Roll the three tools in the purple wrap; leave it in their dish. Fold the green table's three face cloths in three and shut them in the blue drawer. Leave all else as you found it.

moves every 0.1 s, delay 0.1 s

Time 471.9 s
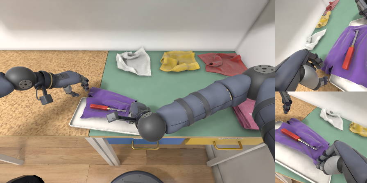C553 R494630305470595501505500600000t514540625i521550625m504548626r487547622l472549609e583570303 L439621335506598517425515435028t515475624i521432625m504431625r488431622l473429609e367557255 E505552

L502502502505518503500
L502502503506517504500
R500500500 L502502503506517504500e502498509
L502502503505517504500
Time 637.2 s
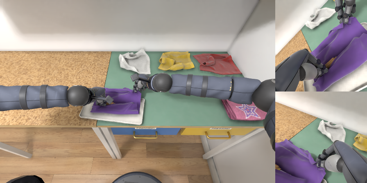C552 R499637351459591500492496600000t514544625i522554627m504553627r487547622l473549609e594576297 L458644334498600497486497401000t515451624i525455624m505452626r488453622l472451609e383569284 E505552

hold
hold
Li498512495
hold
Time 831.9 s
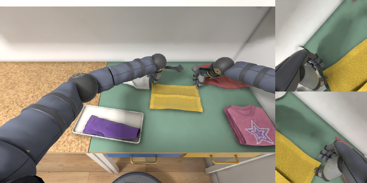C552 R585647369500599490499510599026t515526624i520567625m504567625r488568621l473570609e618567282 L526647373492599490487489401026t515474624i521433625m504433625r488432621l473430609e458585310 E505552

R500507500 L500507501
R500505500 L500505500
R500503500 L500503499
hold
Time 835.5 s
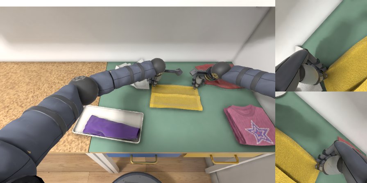C552 R584649369500600492499508600000t516537626i522553626m503551626r488550622l472551609e618569282 L527649374494600493487492401000t515465625i521449626m504450626r488450622l472451609e458587309 E505552

Rt501522492i498489496m501495497 Lt502476491i498514494
Rt502526490i498486495m500493497
hold
hold
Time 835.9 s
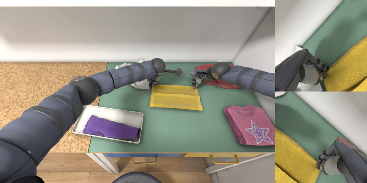C552 R584649369500600492499508600000t513543624i520553626m504549625r488547621l473549609e618569282 L527649374494600493487492401000t516463625i524450626m504452625r488453621l472451609e458587309 E505552

hold
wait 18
R500497500 L500497499e498495502
R500492499 L500493498
R500489497i500487495 L499490497
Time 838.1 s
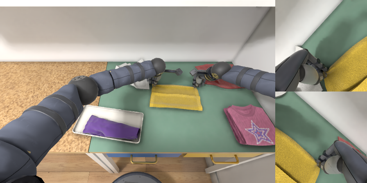C552 R584649369500600492499508600000t513546623i520551626m503549625r488547621l473549609e618568282 L527649373494600493487492401000t516462625i524450626m504452625r488453621l472451609e458586310 E505552

R500488496 L500489495
R500488495 L500488495
R500490495t504517493 L500490495
Rm501494497
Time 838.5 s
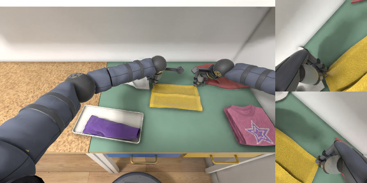C552 R584644367500600492499508600000t513547623i523550626m503550625r488547621l473549609e621565279 L527644371494600493487493401000t516462625i524450626m504452625r488453621l472451609e455584311 E505552

R500498500 L500499499
Ri497488495
Rt502496502i498500500m501501500r500504500l500503500
Rl500504500
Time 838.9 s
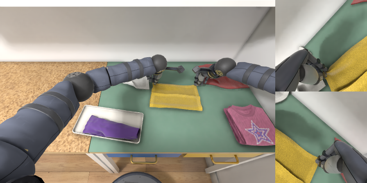C553 R584643366500600492499508600000t513547623i522551626m503550625r488547621l473549609e621565279 L526643371494600493487492401000t516462625i524450626m504452625r488453621l472451609e455584311 E505552

Rt502497500i500499499r500503500
hold
Rt501499499
Rt501501499
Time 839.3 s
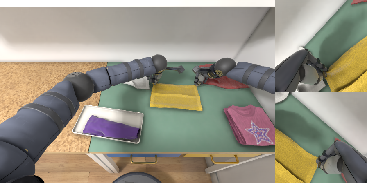C552 R584643366500600492499508600000t513543624i521550626m504551626r488551621l473553609e621565279 L526643371494600493487492401000t516462625i524450626m504452625r488453621l472451609e455584311 E505552

hold
Rt501503499i501502501m500499500
Rt501500500i501506502m500501500r500502500l500501500
Rt501492500i501509501m499508500r500508501l499507501
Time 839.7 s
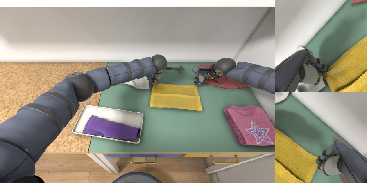C552 R584643366500600492499508600000t513543623i522551626m504551626r488551621l473553609e621565279 L526643371494600493487492401000t516462625i524450626m504452625r488453621l472451609e455584311 E505552

Rt500484500i501514501m500511500r500514500l499510500
Rt500484501i500513500m500512500r500509500l500512500
Ri499511499m500509500r500508500l501509500
Ri499504499m500505500
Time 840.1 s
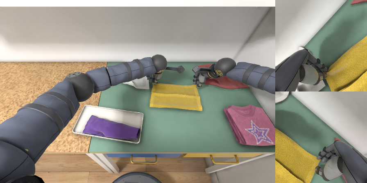C552 R584643366500600492499508600021t514528624i522565627m504563625r488563622l472565609e621565279 L526643371494600493487492401000t516462625i524450626m504452625r488453621l472451609e455584311 E505552

Rt501499500i499501499
Ri500499499
hold
Rt500501501
hold
Rt500501500i499500500
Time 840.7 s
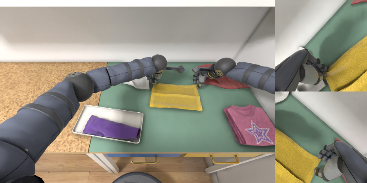C552 R584643366500600492499508600024t515527625i522567626m504566626r488567622l473568610e621565279 L526643371494600493487492401000t516462625i524450626m504452625r488453621l472451609e455584311 E505552

hold
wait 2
R500505500503500501500
R500509500506500501500
R500510499506500501500 L500499500
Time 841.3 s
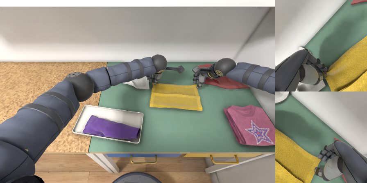C552 R584644367499600495499505600024t515527624i521567626m504566626r488567622l473568610e621567278 L527643371494600493487492401000t516462625i524450626m504452625r488453621l472451609e455584311 E505552

R500508499504500501500
R500506500
R499505500
R499505500
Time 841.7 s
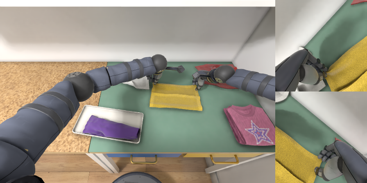C552 R584648367498600500499500600024t515527624i521567626m504566626r488567622l473568610e622569277 L526643371494600493487492401000t516462625i524450626m504452625r488453621l472451609e455584311 E505552

R500504500
R501503500
hold
hold
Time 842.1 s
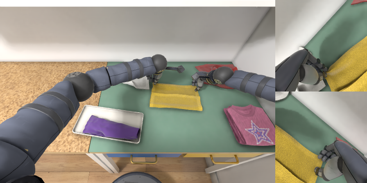C552 R584649367498600500499500600024t515527624i521567626m504566626r488567622l473568610e621569277 L526643371494600493487492401000t516462625i524450626m504452625r488453621l472451609e455584311 E505552

hold
R500501500
R500502500
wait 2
Rt500504500i500495500m500495500r500495500l500496500
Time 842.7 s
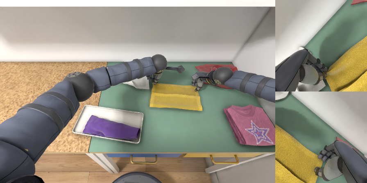C552 R584649367498600500499500600024t515527624i521566626m504566625r488567622l473568610e621569278 L526643371494600493487492401000t516462625i524450626m504452625r488453621l472451609e455584311 E505552

Rt500505500i500494500l500495500
Ri500494500m500495500r500494500l500495500
Rt500505500i500494500m500495500r500494500l500494500
Rt500505500i500494500m500495500r500494500l500494500
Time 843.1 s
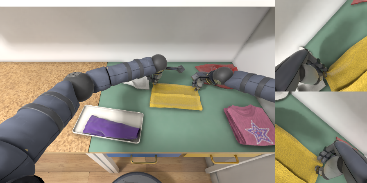C552 R584649367498600500499500600013t515532624i521560626m504560625r487560622l473562610e621569278 L526643371494600493487492401000t516462625i524450626m504452625r488453621l472451609e455584311 E505552

Rt500505500i500493500m500495500r500494500l500494500
Rt500505500i500493500m500494500r500494500l500494500
Rt500505500i500493499m500494500r500494500l500494500
R500502499t500506500i500492498m500494500r500494499l500494500
